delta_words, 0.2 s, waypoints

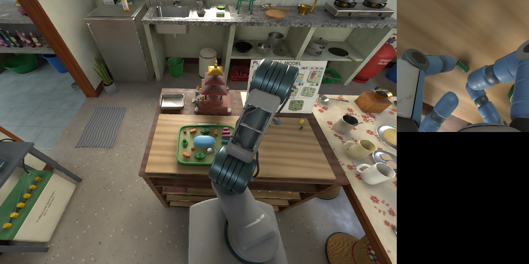R 308 692 551, 0 100 0, -98 0 22, 26, tips 0 -26 158, 21 0 125, 0 19 152, -21 0 125. Base. Camera 742, 0 80 60, 100 0 0

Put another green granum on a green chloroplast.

R down 5 open 3t500500500i500500500m500504503r500500500 B500500500
